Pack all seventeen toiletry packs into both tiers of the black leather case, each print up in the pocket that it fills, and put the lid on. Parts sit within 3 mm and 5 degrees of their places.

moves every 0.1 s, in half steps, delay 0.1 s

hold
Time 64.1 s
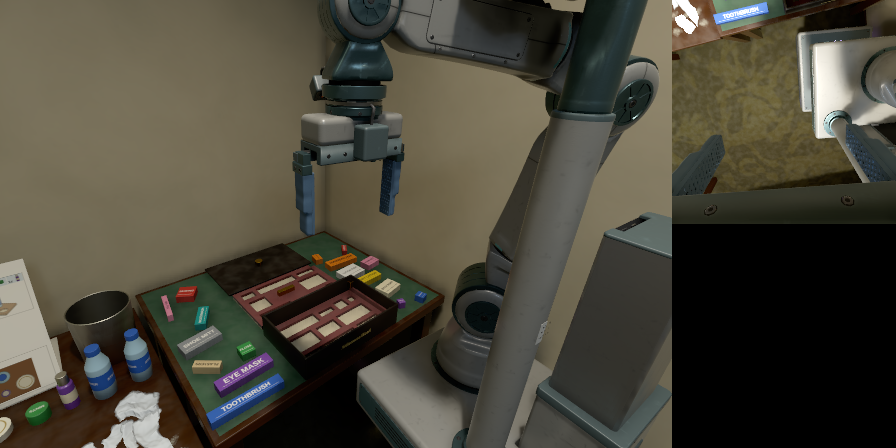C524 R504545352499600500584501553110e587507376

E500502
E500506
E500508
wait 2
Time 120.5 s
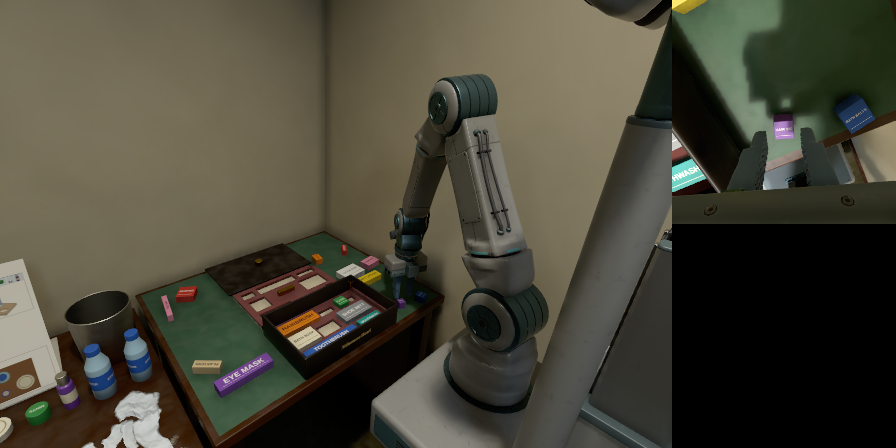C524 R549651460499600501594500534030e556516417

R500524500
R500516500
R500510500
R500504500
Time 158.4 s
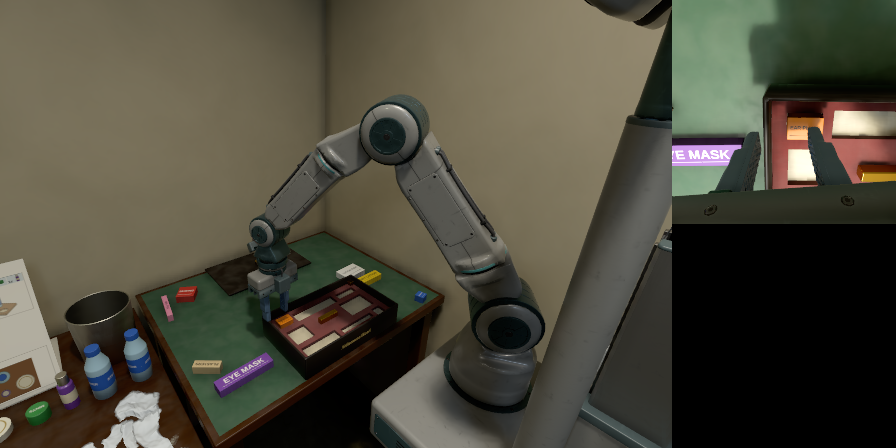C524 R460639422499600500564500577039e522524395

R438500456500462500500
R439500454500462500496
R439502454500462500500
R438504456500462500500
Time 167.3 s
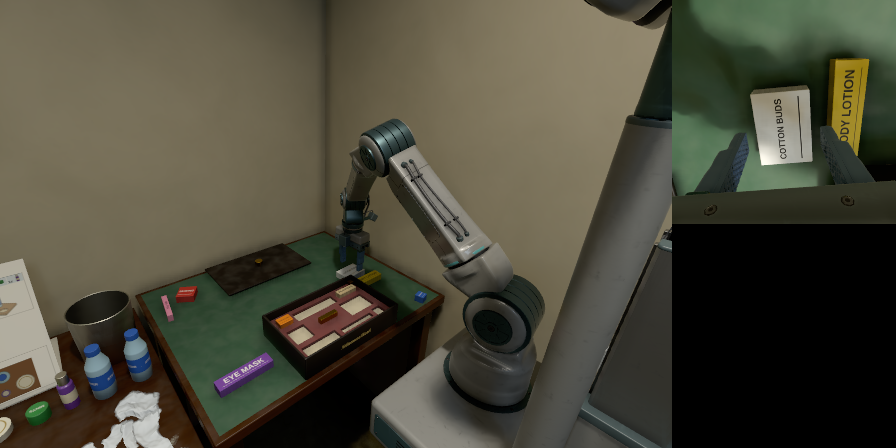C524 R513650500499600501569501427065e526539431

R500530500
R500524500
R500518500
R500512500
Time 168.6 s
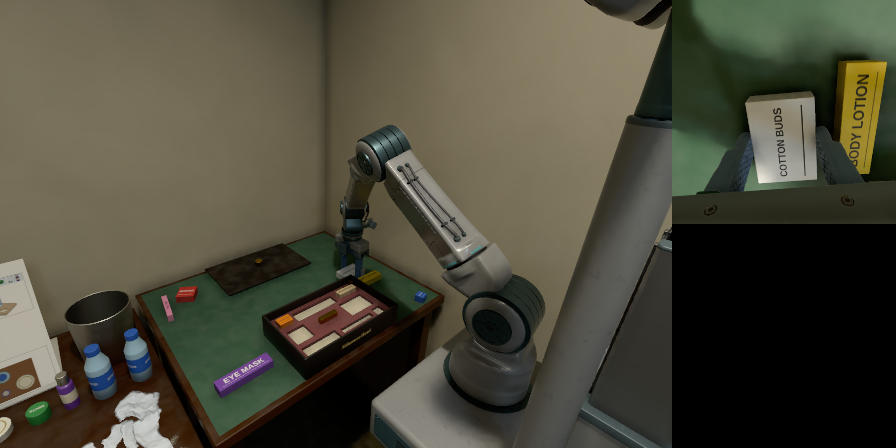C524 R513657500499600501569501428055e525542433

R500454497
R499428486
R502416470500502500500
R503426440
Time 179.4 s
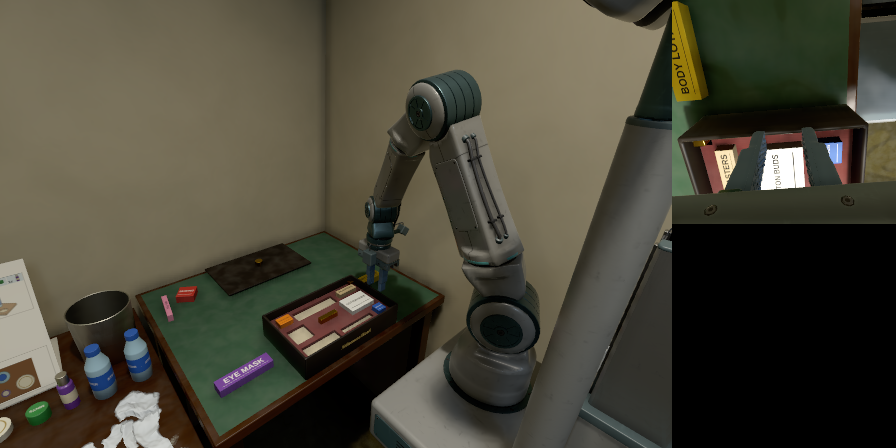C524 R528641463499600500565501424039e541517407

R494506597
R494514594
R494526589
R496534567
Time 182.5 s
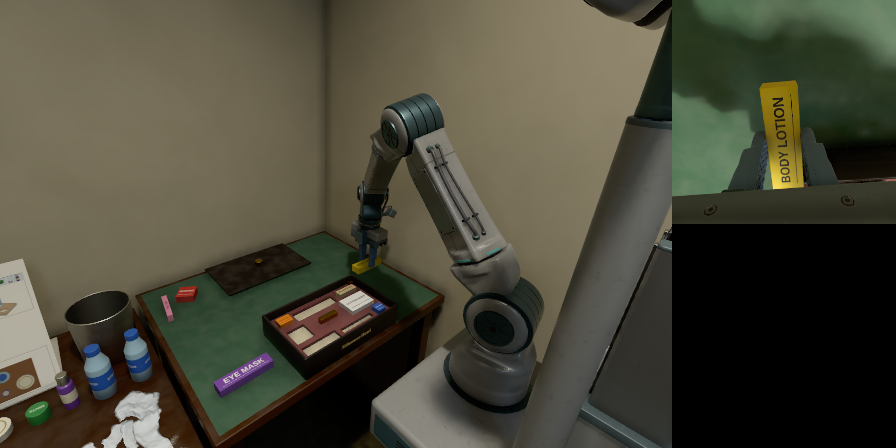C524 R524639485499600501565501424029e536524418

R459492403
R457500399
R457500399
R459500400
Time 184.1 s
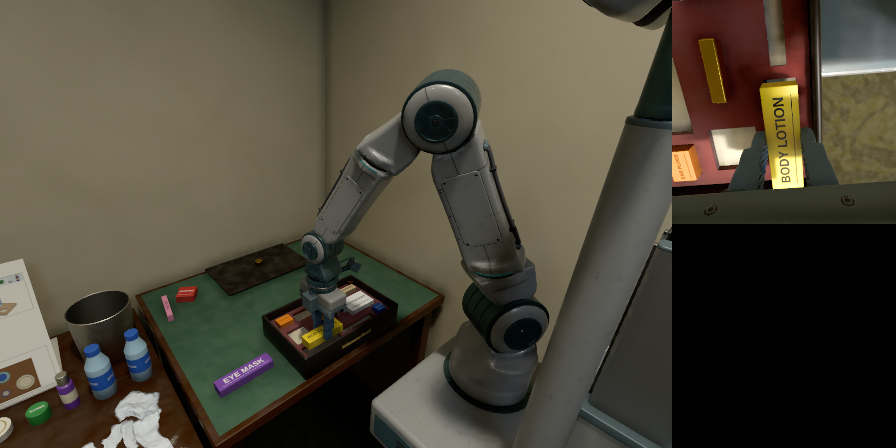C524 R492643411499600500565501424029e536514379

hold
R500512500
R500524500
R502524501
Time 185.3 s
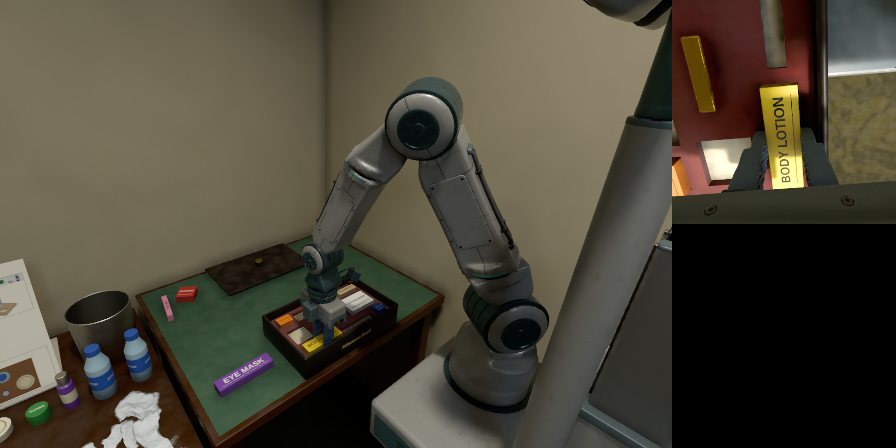C524 R493649411499600500565501424029e531517381

R500500500500500500506
hold
hold
R498490499
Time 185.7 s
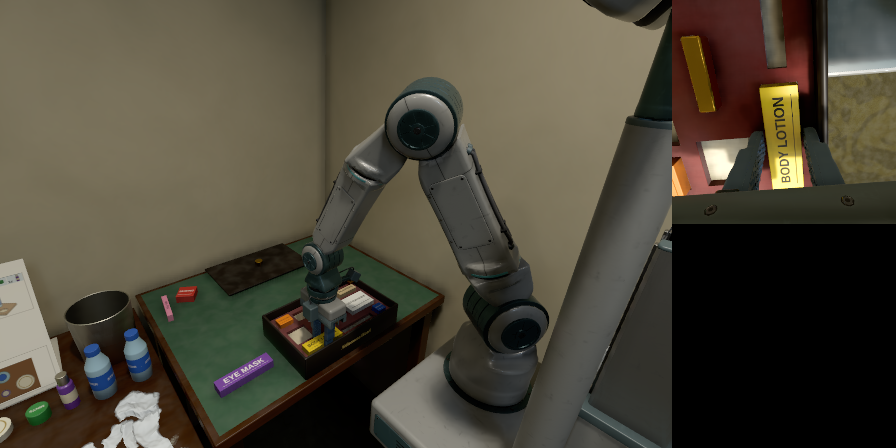C524 R493649411499600500565501424035e531517381

R494470498
R475456489
R446456478
R419468469500498500506
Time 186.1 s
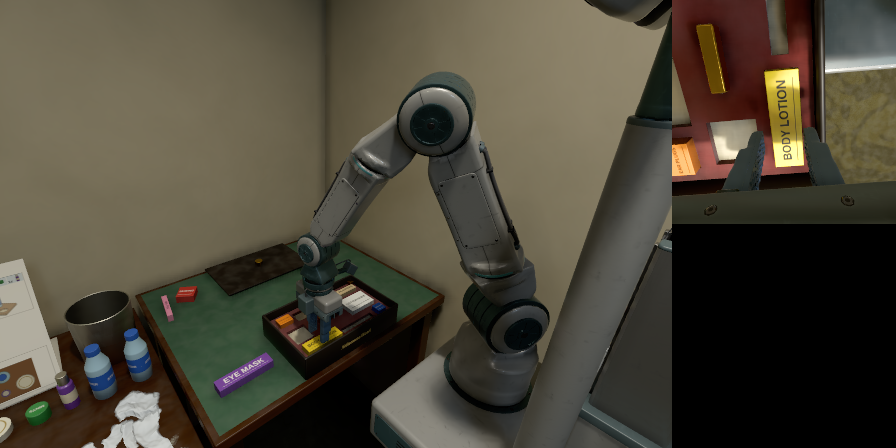C524 R489642409499600500565501424035e535515379

R406486463
R400498461500498500500
R397504461
R402514462499498502500
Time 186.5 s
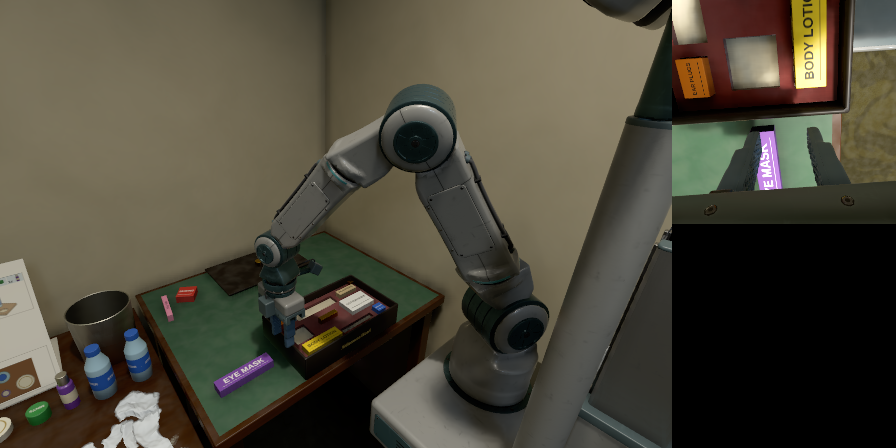C524 R468640401499600500566501425041e528519373

R409530463
R429542472500498500500
R460546485
R485536496
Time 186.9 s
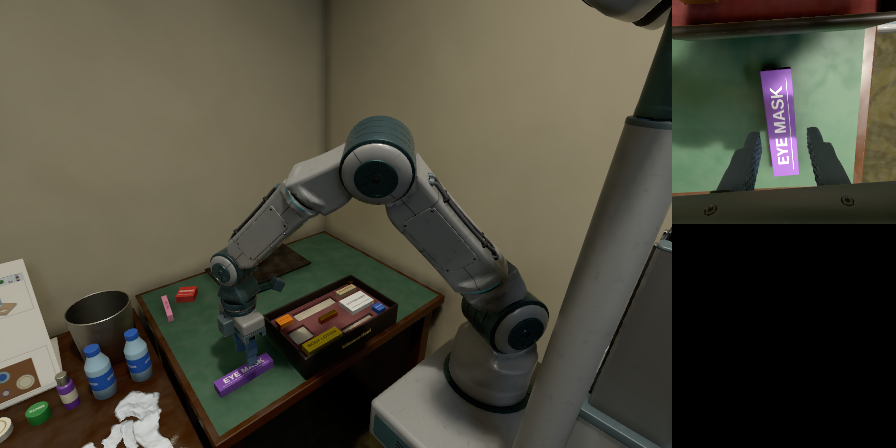C524 R450648393500600500567500426041e512531369

hold
R500504500
hold
R502500501
hold
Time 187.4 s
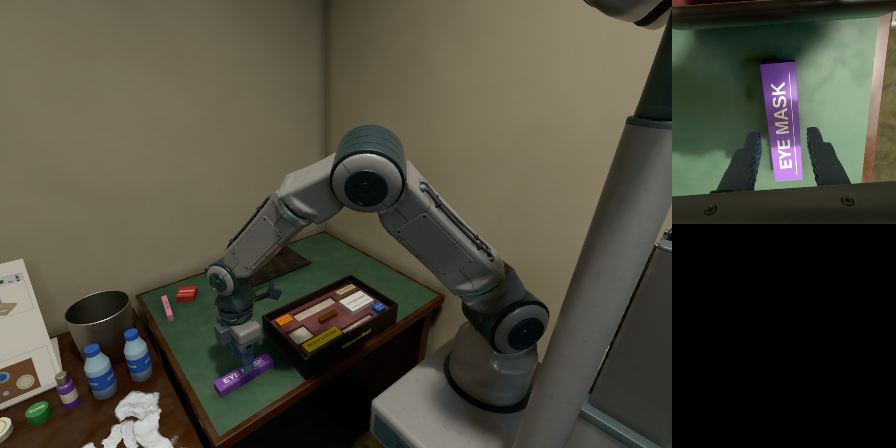C524 R450650393499600500567500426041e511533369

R502502501
R500514500
R500526500
R500528500
R503526500
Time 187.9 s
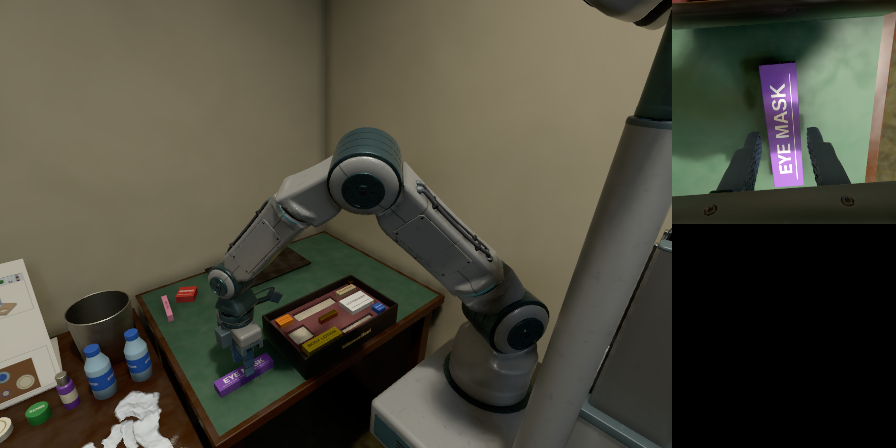C524 R450653393499600500567500426041e510534369

R501518498
R500510500
hold
hold
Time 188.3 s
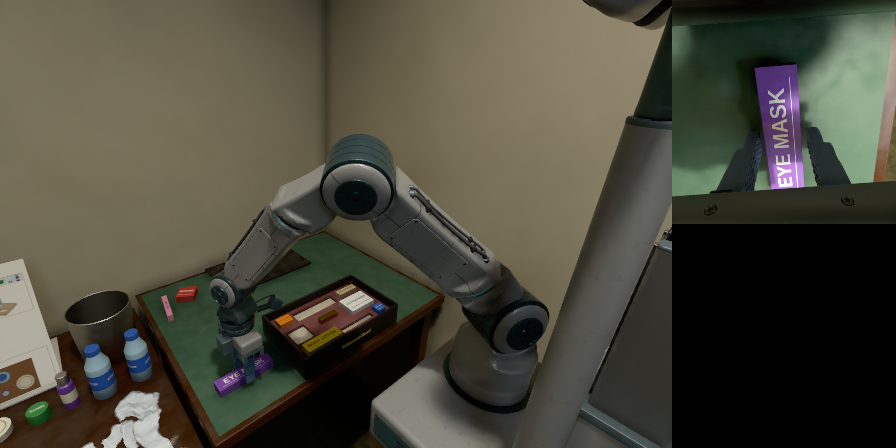C524 R450657393499600500567500426041e508536369

R500500500500500500482
hold
hold
hold
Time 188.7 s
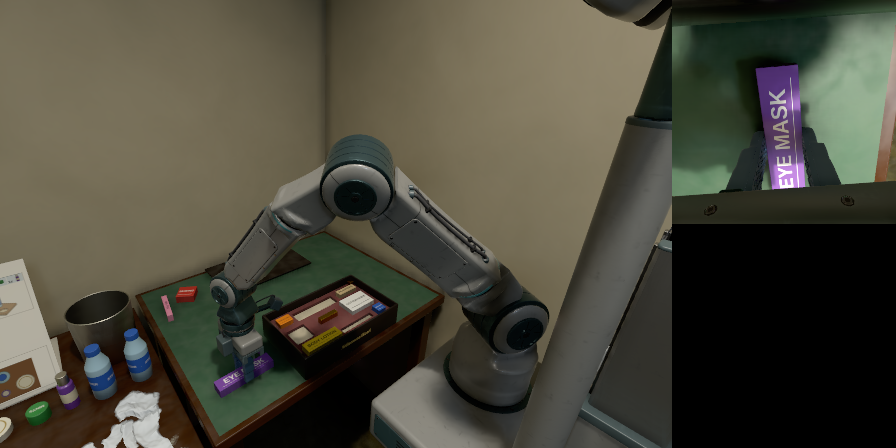C524 R450657393499600500567500426031e508536369

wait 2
R500478500
R502454501
R508426509
R516414521
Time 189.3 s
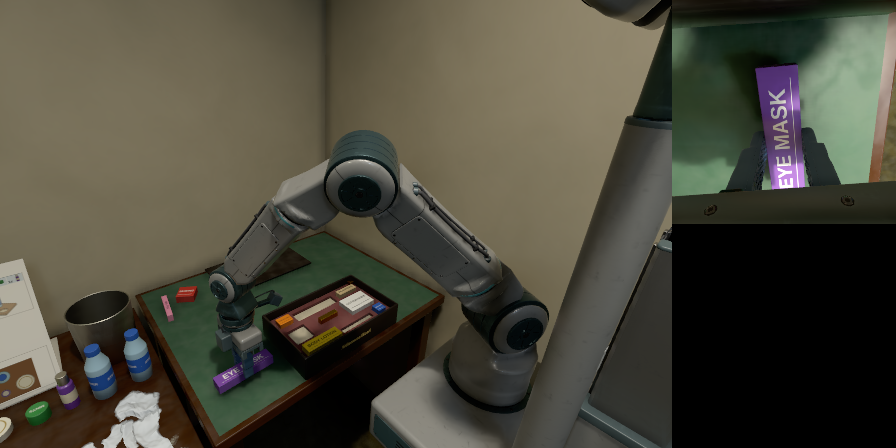C524 R450651393499600500567500426031e512531369

R534426544
R550450565500502500500
R558474580
R561490585
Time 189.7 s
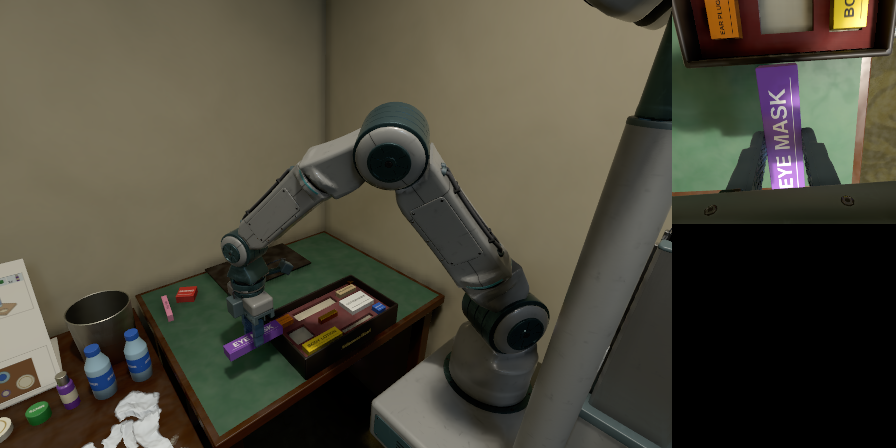C524 R458637404499600500566501425031e522523375

R563500587
R565502588501502498500
R566502586
R564504585500502500500
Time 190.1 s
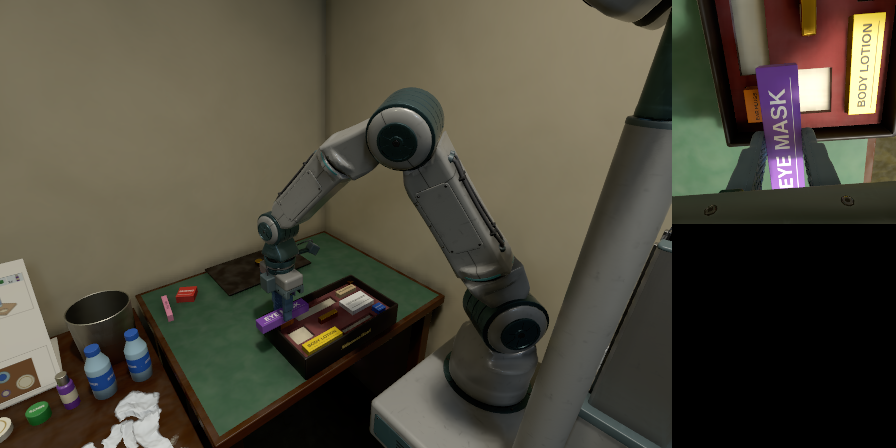C524 R470636421499600500566501425031e525521382

R561510583
R557518579
R540526555
R522530529
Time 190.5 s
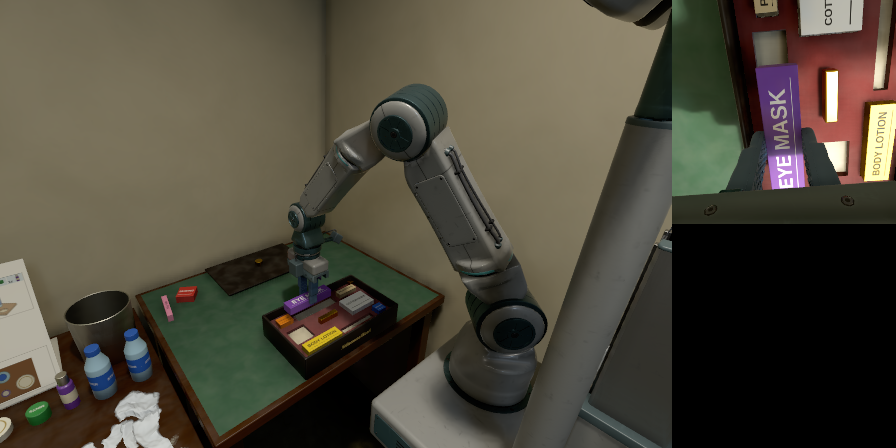C524 R485639441499600500565501424031e527521393

R509520511501502498500
hold
R502500501500500500500
hold
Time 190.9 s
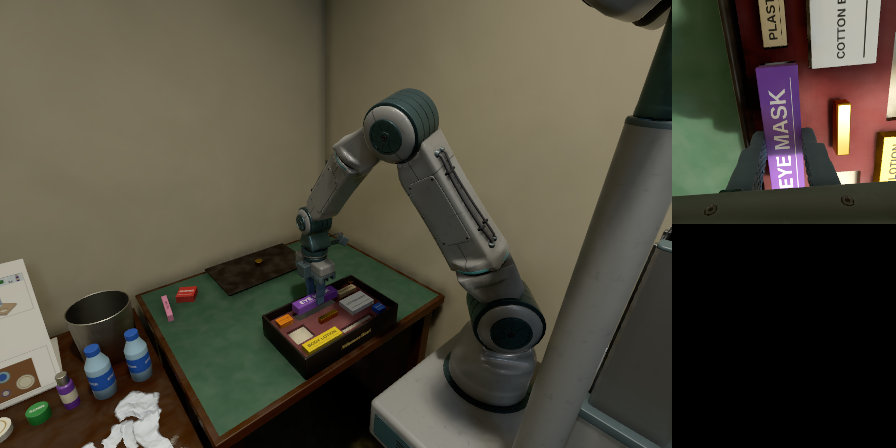C524 R487643443499600500565501424031e526522395

hold
R498512499e488508498
R500524500
R500526500
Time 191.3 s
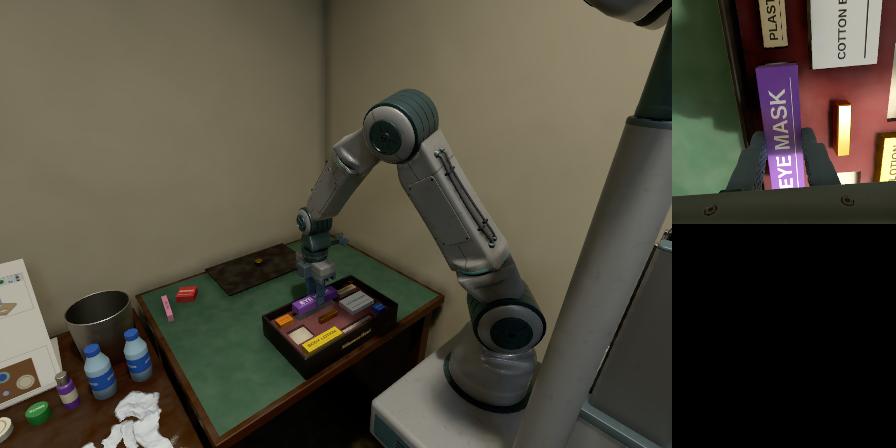C524 R487645444499600500565501424031e524523395

R500518500
R500512500
R500512500
hold
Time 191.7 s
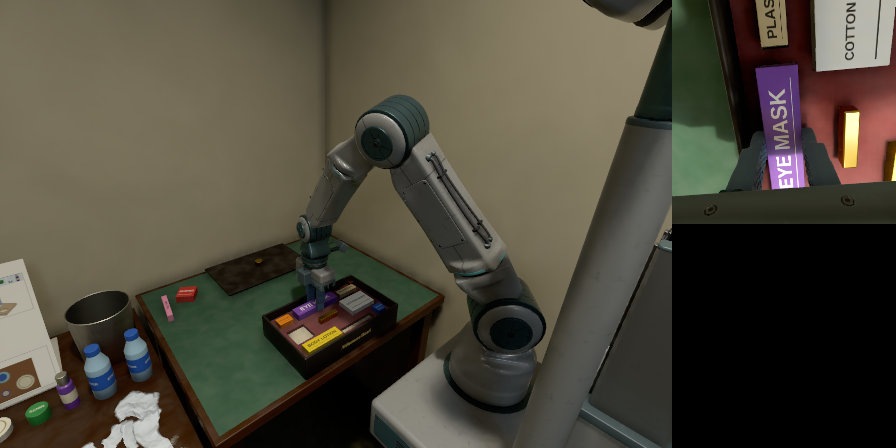C524 R486649444499600500565501424031e522525396

hold
hold
R500500500500500500510
R500500500500500500506
hold
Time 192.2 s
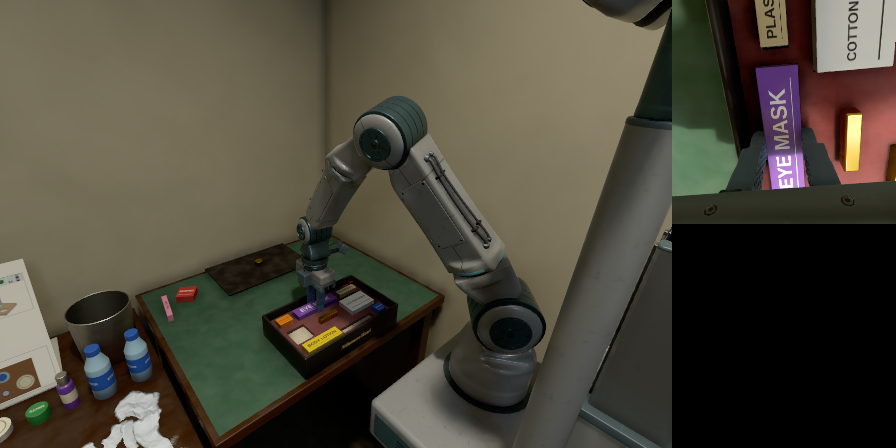C524 R487649444499600500565501424041e522525396

hold
R500490500
R500470500
R500444500
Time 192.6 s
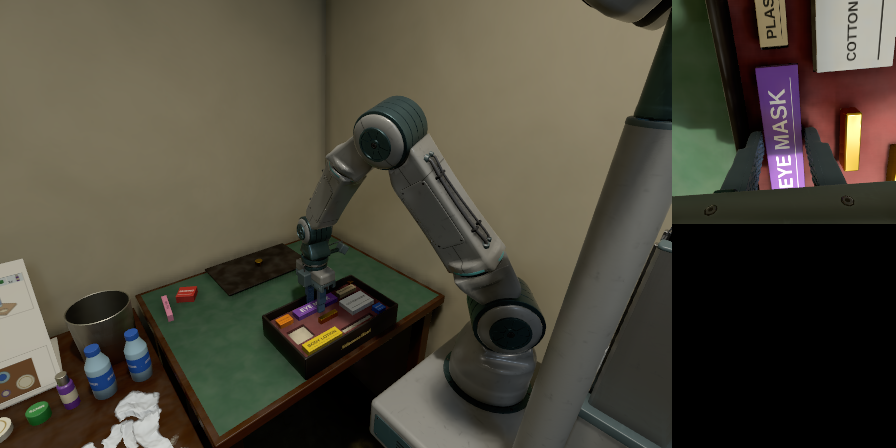C524 R487648444499600500565501424037e523524395

R500422500
R500420500
R502438501
R502464501
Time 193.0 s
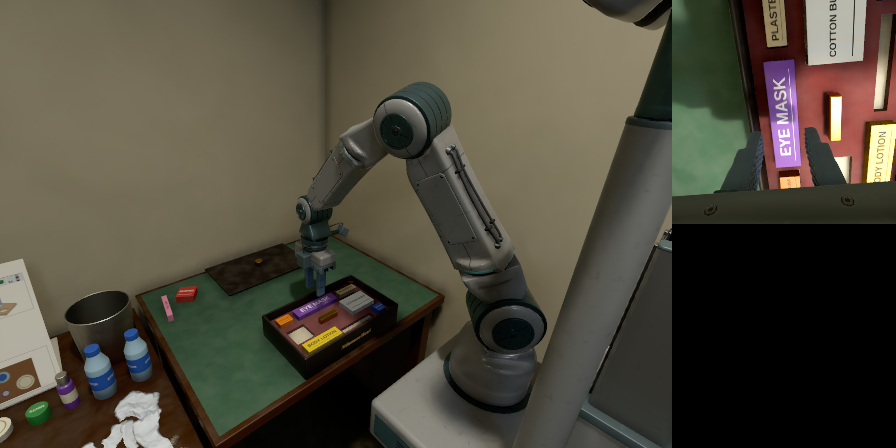C524 R487632444499600501565501424037e532518391

R500486500
hold
R500500500
hold
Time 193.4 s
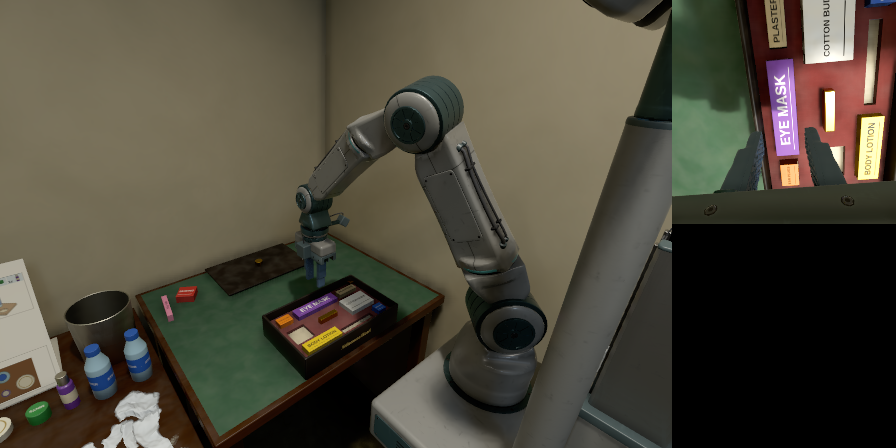C524 R487629444499600500565501424037e533517390

B504500504
B517500516
B532501530
B542501534
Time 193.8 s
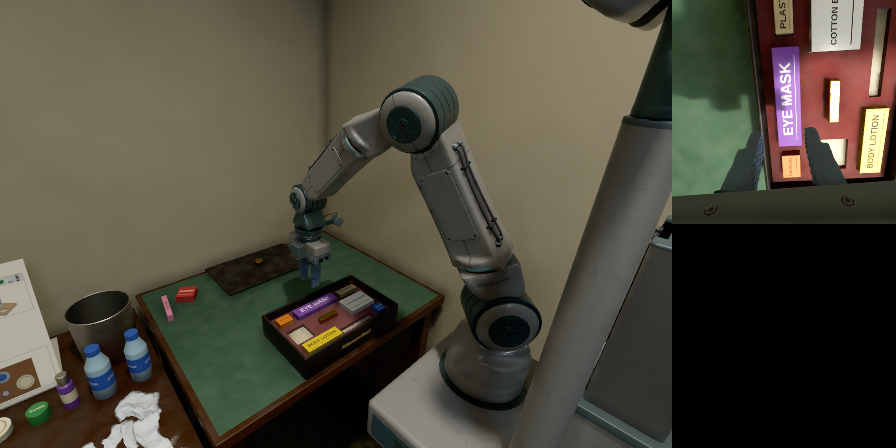C524 R478629442499600500570501428037e527517392

B542500530
R501500499 B532500522
B515499510
R503498497
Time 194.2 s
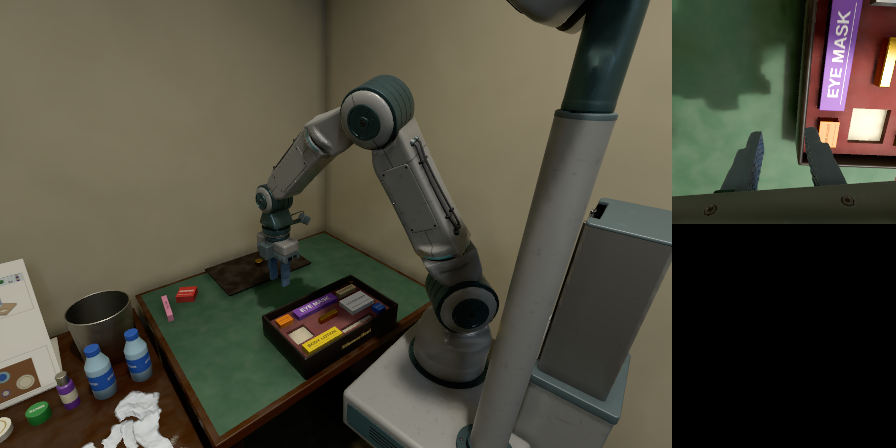C524 R462629444500600500575500433037e516517398

hold
hold
hold
hold
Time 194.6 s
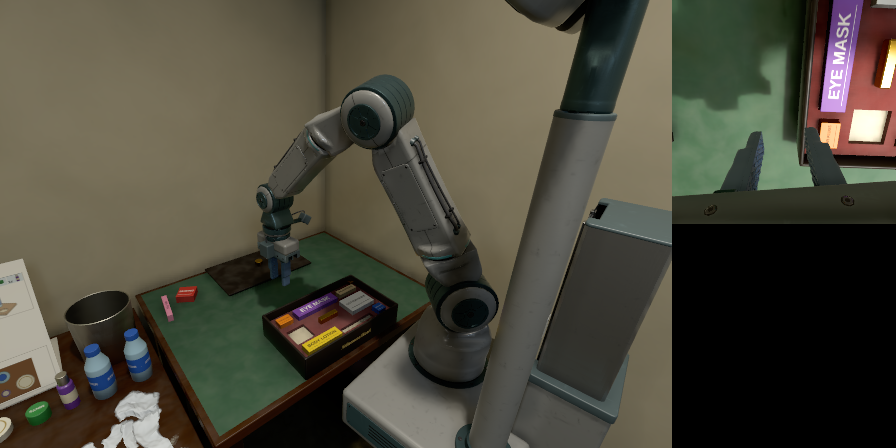C524 R464629444499600500574501433037e516517398

hold
hold
hold
hold
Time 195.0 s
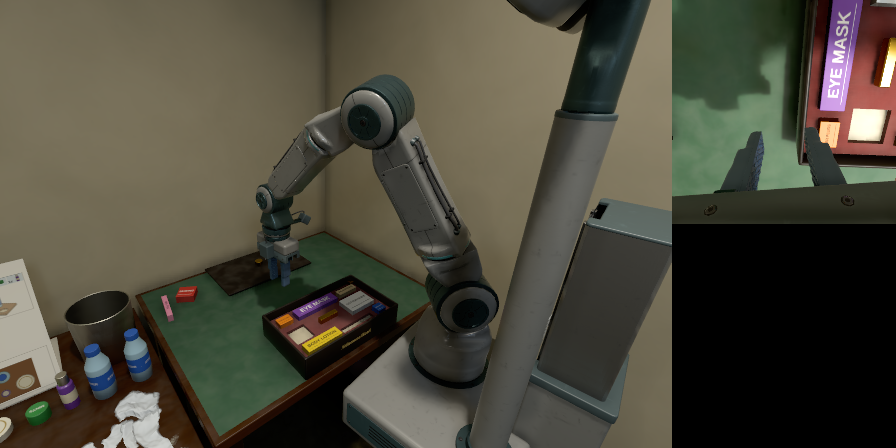C524 R463629444499600500574501433037e516517398

R489490502500502500512 B500500500
R473482503500502500525
R440484506497504503500
R409492507493508507512
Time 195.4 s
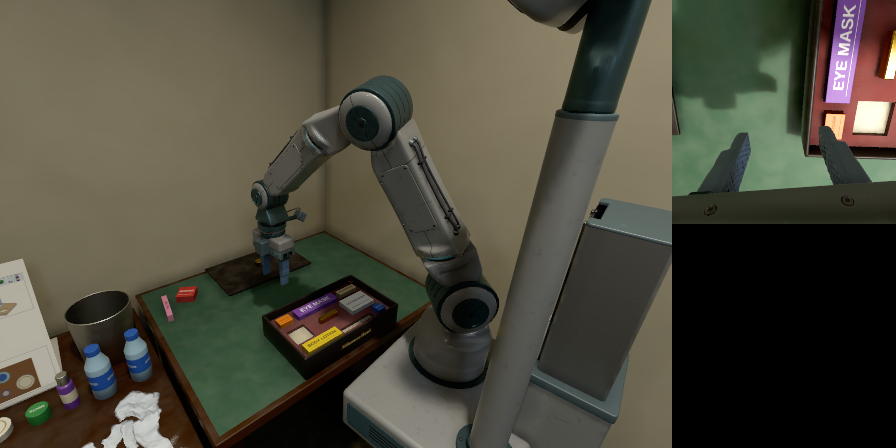C524 R457626444498600499573501432062e513519398

R391498508488510511500
R386498509488510514512
R385498510487510515500
R384498509487512515512
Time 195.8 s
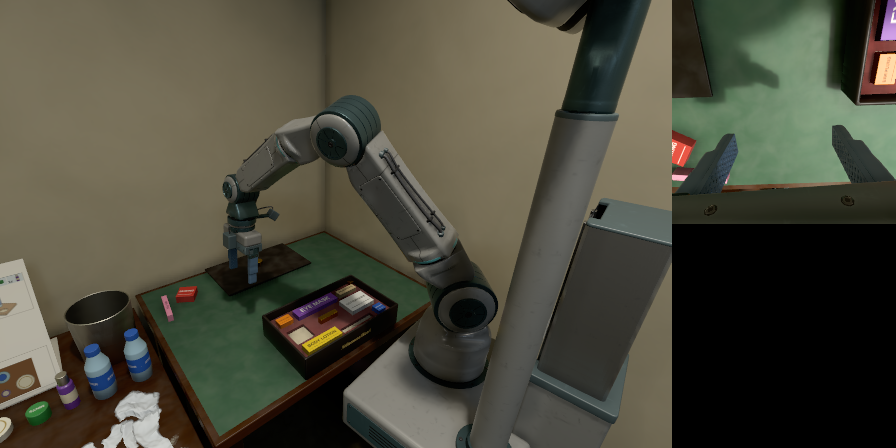C524 R433626446490599491568500426086e501528403

R384500509488512516500
R382504507488510516513
R384512509488510516500
R385520510488510516500
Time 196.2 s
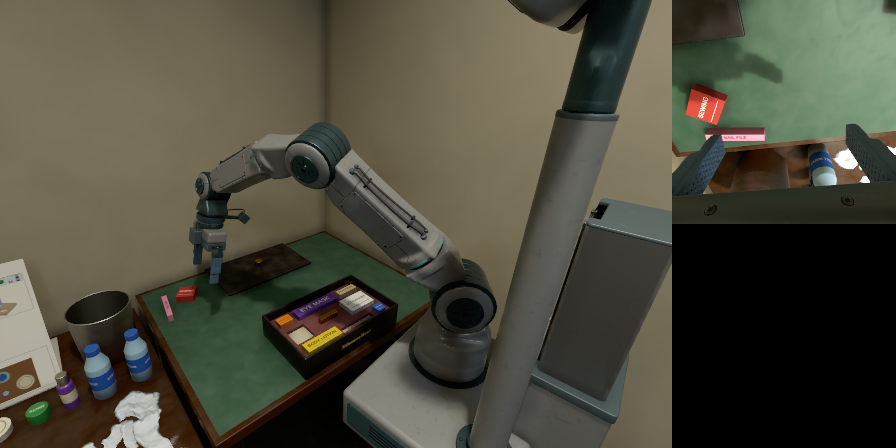C524 R411626447480597484562500422110e492538409

R391532511492510515500
R399548511494510511500
R418570508497508508500
R440584506498506504500
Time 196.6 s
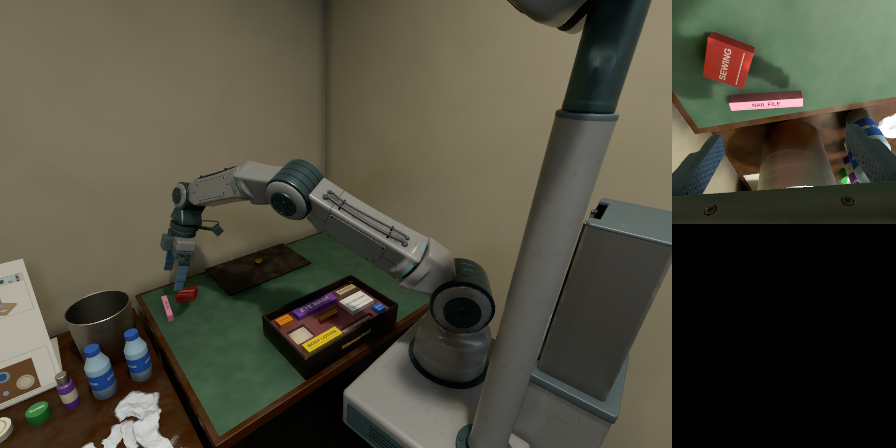C524 R386637449470593480556500417110e478562418

R466576504500504503500
R486560502
R496532501
hold
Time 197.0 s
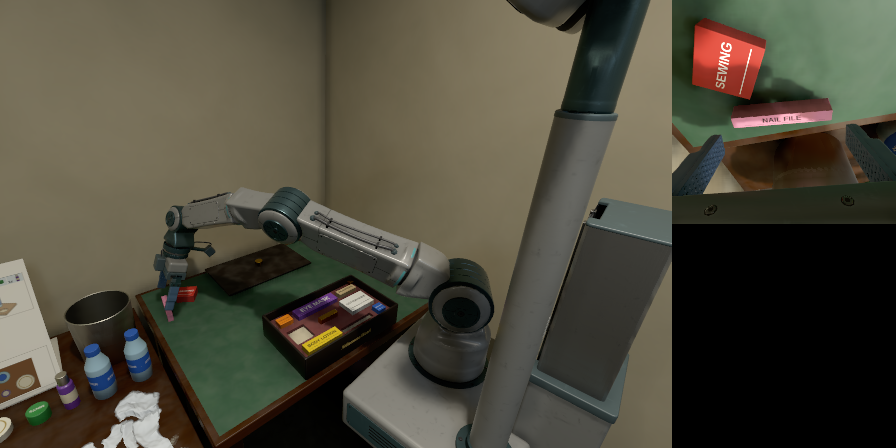C524 R382649450469593480555500416110e475572421

R501500501
hold
R500502500
R500514500
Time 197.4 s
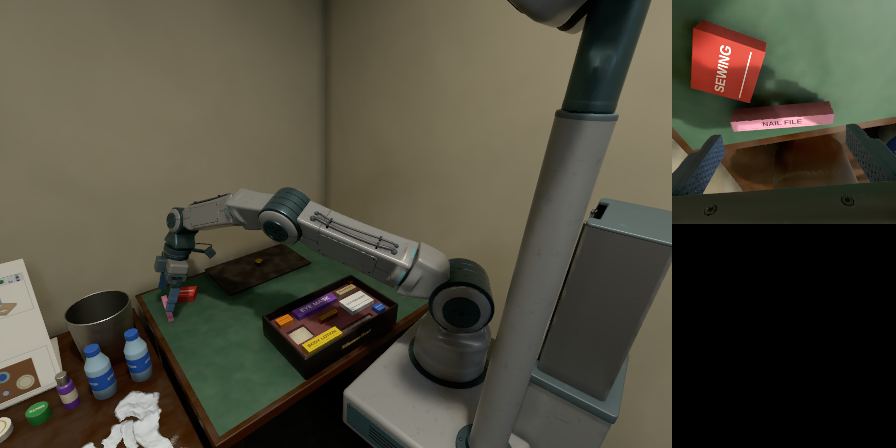C524 R382650450469593480555500416110e475573421

R501524501
R501528501
R501524501
R501516501
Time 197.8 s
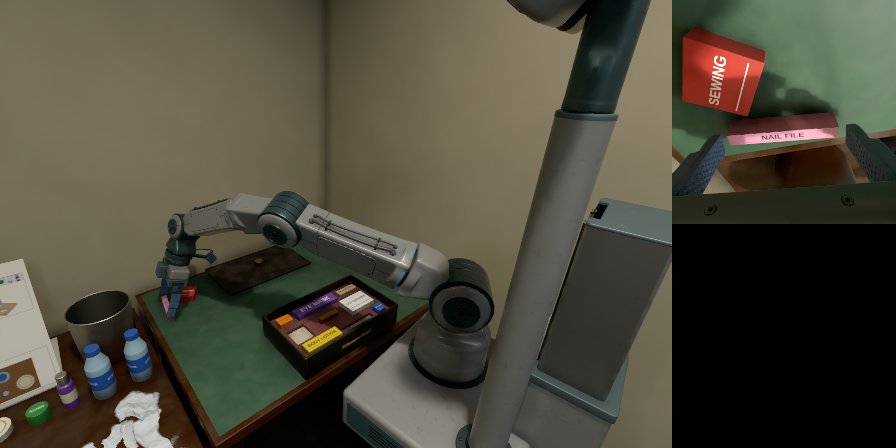C524 R382655450469593480555500416110e474575421

R499510501
R500504500
hold
hold
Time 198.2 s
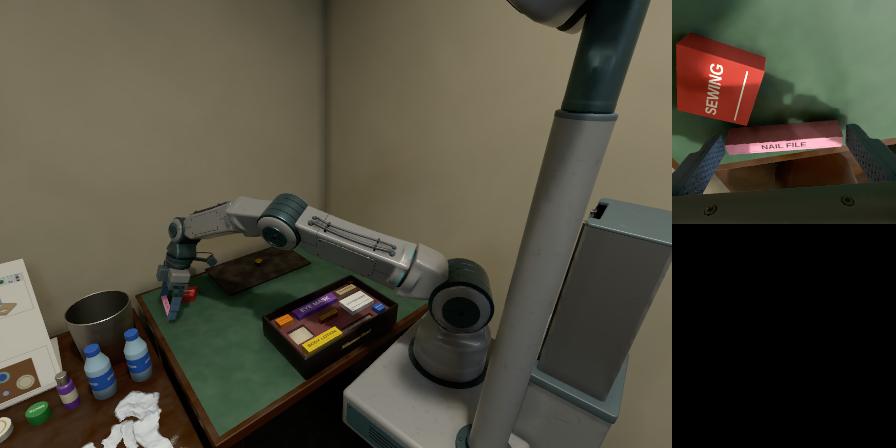C524 R382657450469593480555500416110e474576421

R500500500500500500483
hold
hold
hold
hold
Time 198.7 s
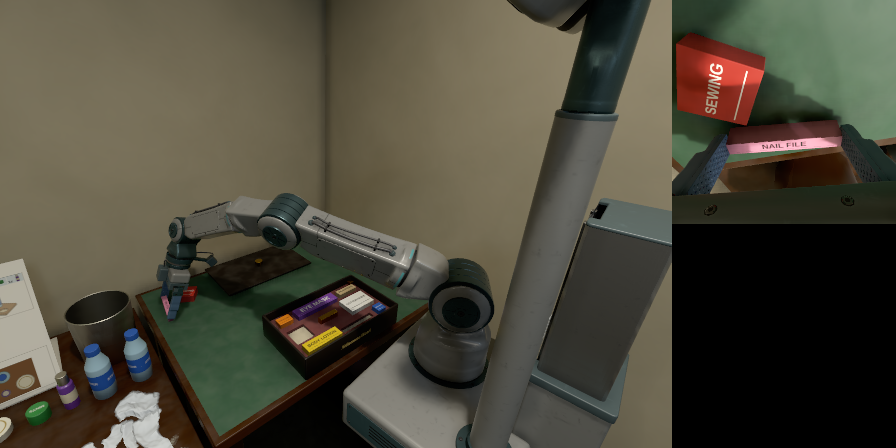C524 R382657450469593480555500416100e474576421

R500500500500500500504
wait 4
R503478500
R510458499500498500500
R536440495500488500500
R563436489500476500500
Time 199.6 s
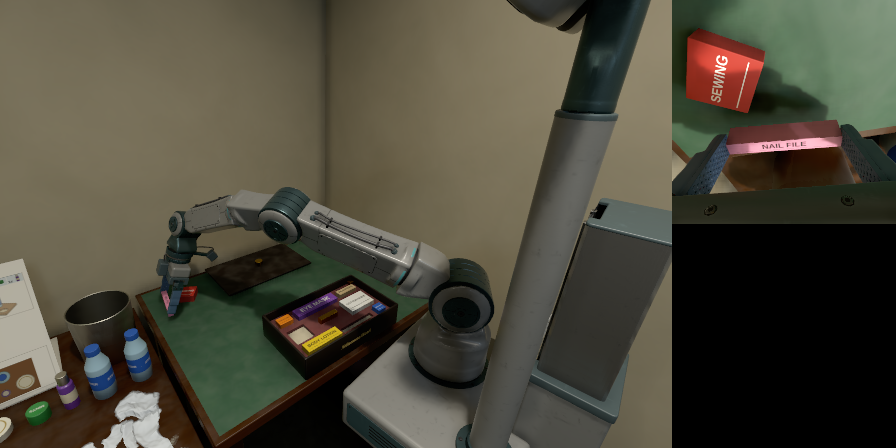C524 R385649450470593479558501418100e476568420

R584444483500468500500e539404483
R597460482499464499500
R600474482499464499500
R603480482500462497500
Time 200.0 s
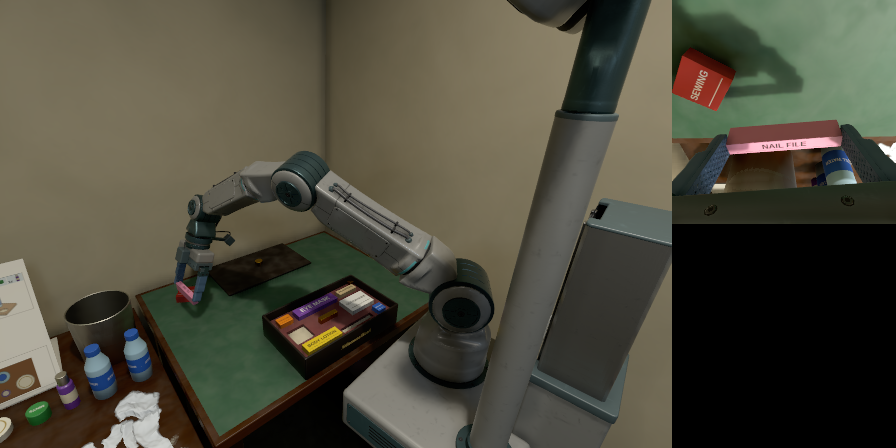C524 R405640446475593473576501435100e486548418

R603484482500462497500
R601488481499462499500
R603492482499462499500
R603496482499462499500
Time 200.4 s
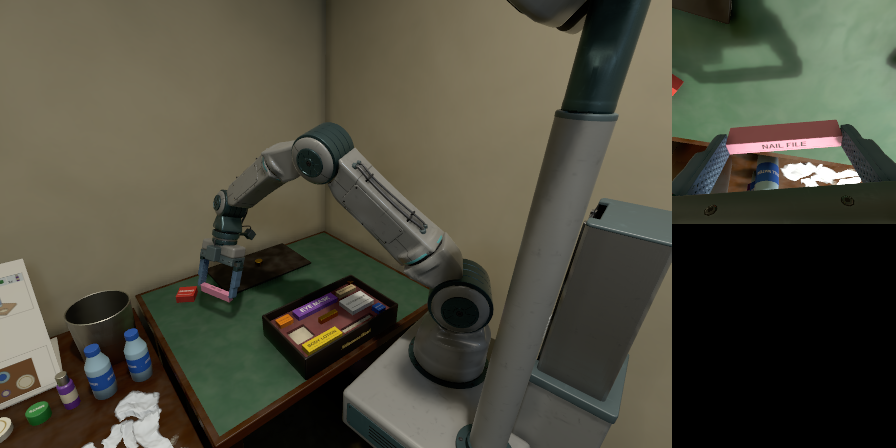C524 R427637442484593467591501459100e496536418

R601498483500462497500
R603498485500462497500
R601498483499462499500
R601500483500462500500
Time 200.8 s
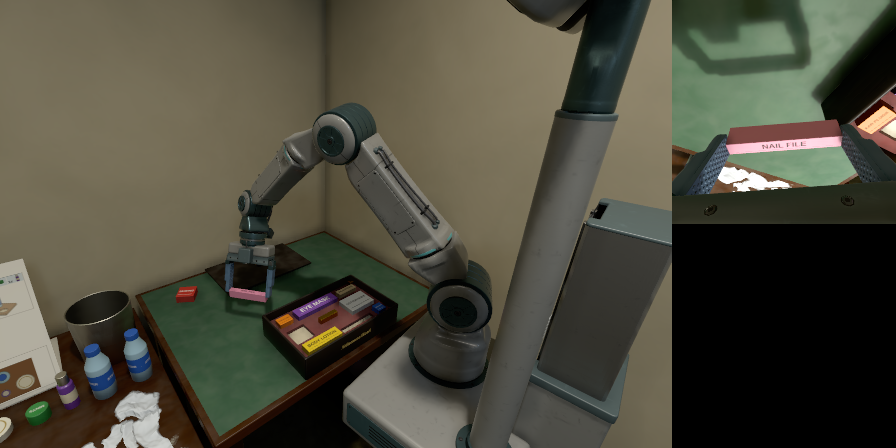C524 R448637439494593464599501486100e506527417

R603500485500462500500
R603500485499462499500
R603500485500464497500
R601500483500464497500
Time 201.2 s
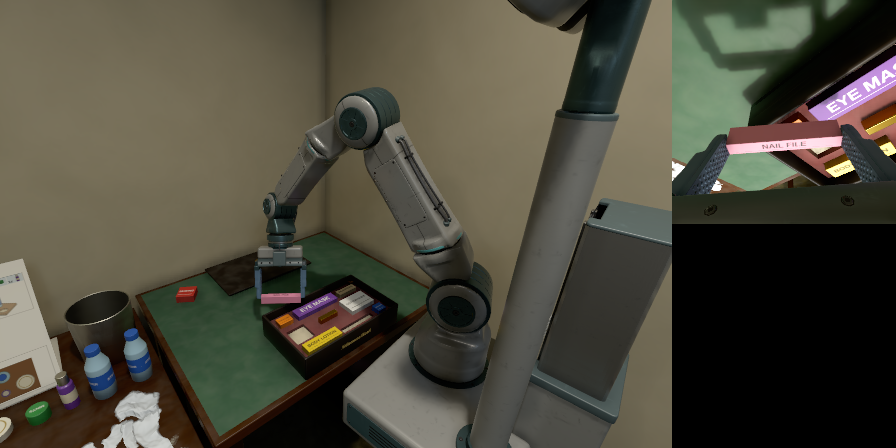C524 R468637436502593464599501510100e514522416

R601500483499462499500
R601502486500462500500
R601502486501462499500
R601500486500462497500
